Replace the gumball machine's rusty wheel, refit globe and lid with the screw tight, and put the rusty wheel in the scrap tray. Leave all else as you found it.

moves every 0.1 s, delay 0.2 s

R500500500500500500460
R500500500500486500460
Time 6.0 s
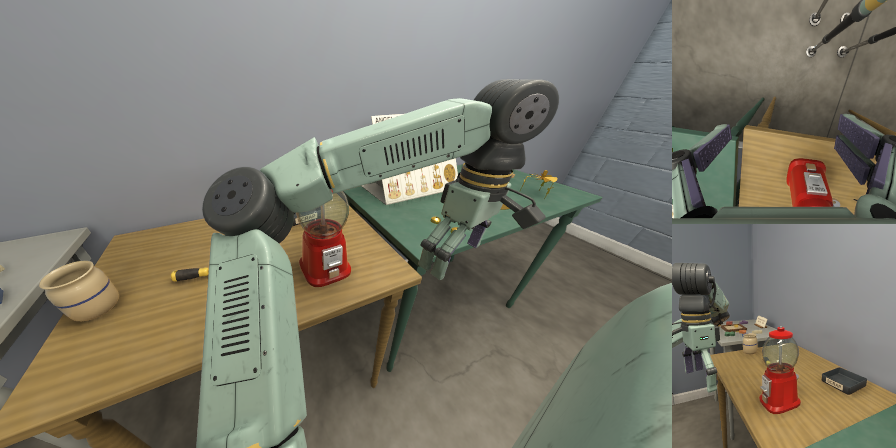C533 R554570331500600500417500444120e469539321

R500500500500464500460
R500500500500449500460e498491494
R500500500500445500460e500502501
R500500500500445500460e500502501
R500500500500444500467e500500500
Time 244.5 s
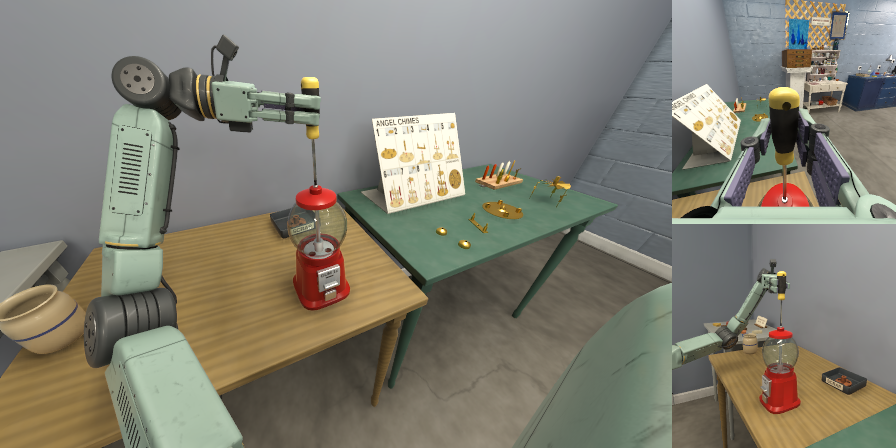C533 R486511366598512517517502401031e421578302

R501503501499519499500
R502499501499509499500
R502496500499497499500
R501495499500487499500
R500495499500482499500
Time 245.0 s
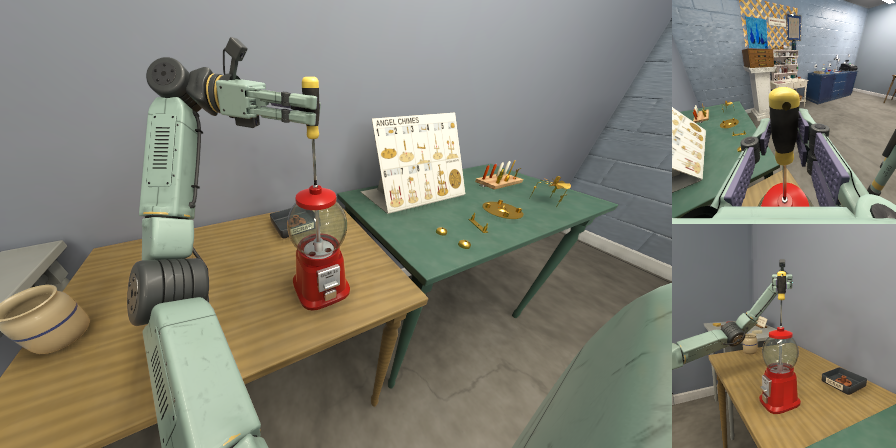C533 R487511366599513490490501401031e432570312

R499498500500480499500
R499500500500480500500
R499500499500480500500
R499499498500480500500
R500500499500480500500e482506476
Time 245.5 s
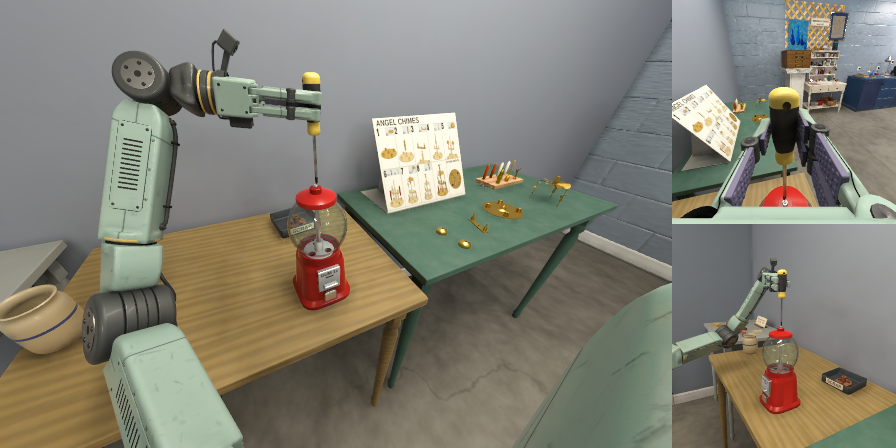C533 R487510366596512523523501403031e421577302

R500501499500480500500
R500500499500480500500
R500500499500480500500
R500500499500480500500
R500500499500480500500
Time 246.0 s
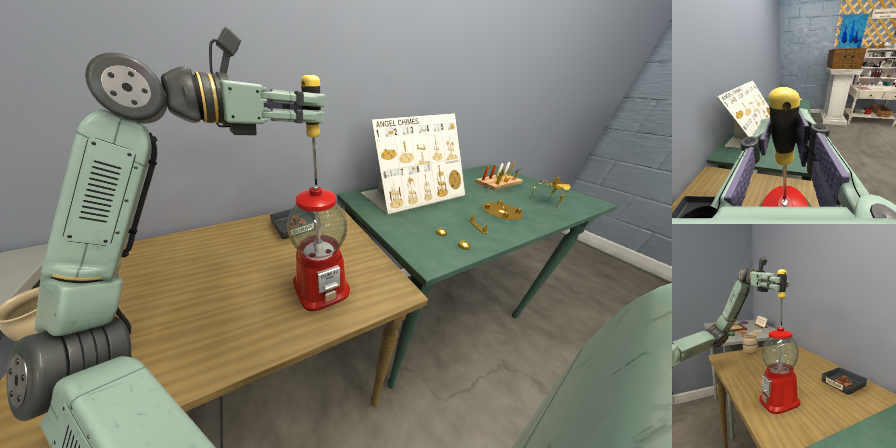C533 R487511365581512557557501418031e412579289

R500500499500480500500
R501500499500480500500
R501500499500481500500
R500500499500480500500
R500500499500480500500
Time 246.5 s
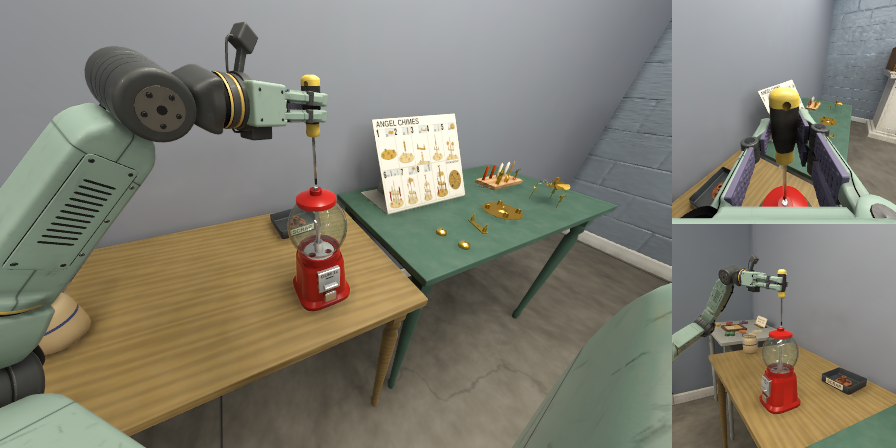C533 R487511365555512583583502445031e405567271

R501499499500480500500e509463482
R501499499500480499500
R501500499500480499500e513470499
R501500499500482500500e512479511
R501501499500487500500e510489518
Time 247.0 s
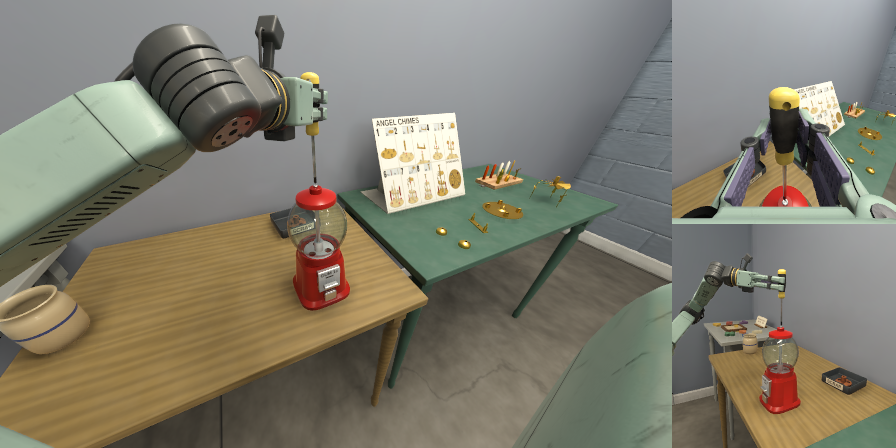C533 R487510364522511597598501478031e408547259

R500501500500493500500
R500501500500497500500
hold
R500500500
hold
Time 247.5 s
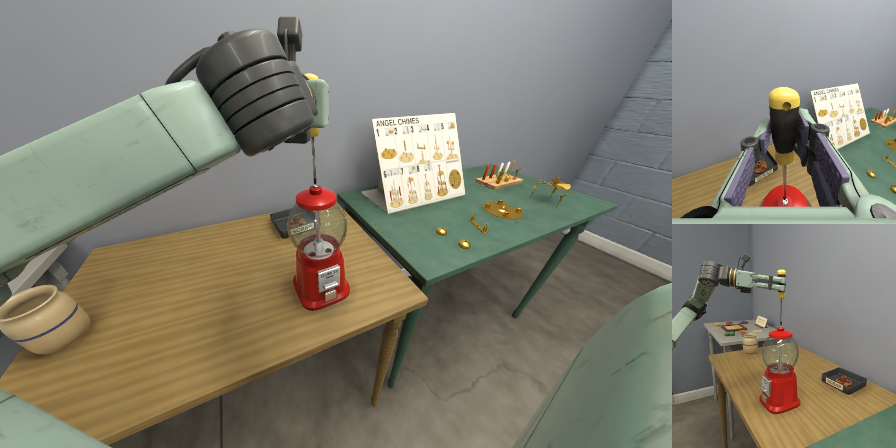C533 R488510364505511599600502494031e412541264

R500503500
R500507500499502500500
R500506501499509500500
R499503501499516500500
R498503501499520500500
R499503501500521500500
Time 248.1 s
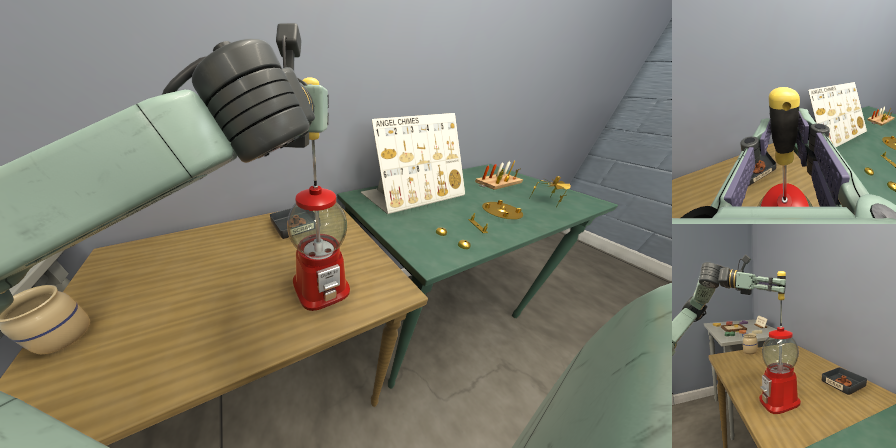C533 R488512364510512599599502489031e410544264

R499503501500521500500
R499503502500521500500
R499503502499521500500
R500503502500520500500e503534526
R500503502500521500500
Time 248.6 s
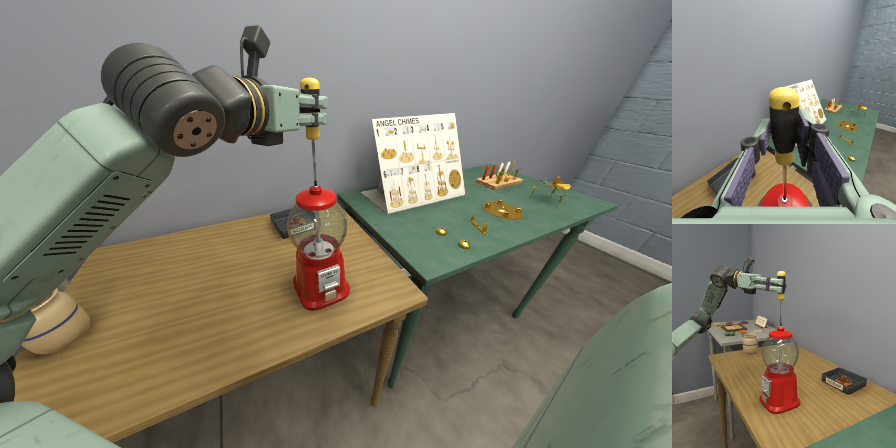C533 R487512364545512588589501454031e405564268

R500503502500521500500
R500503502500521500500
R501503502500520500500
R501503502500521500500
R501503502500521500500
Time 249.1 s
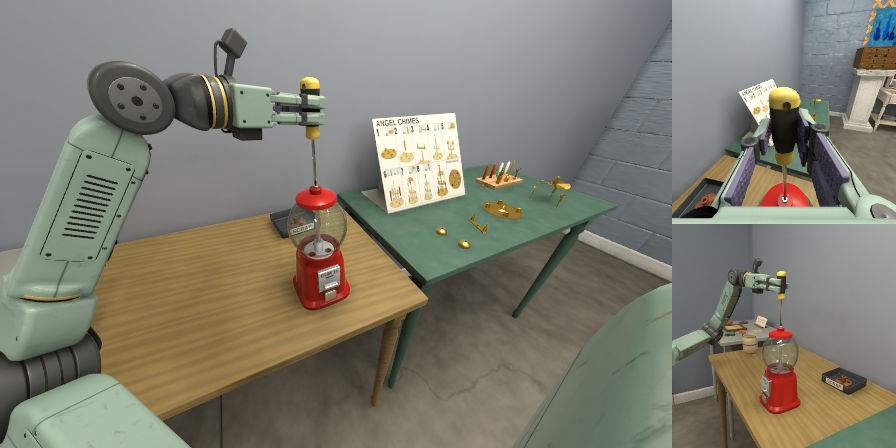C533 R487511365574512566566502425031e408577283

R501503502500521500500
R501503502500521500500
R501503502500521499500
R501503502499520499500
R502503502500521500500
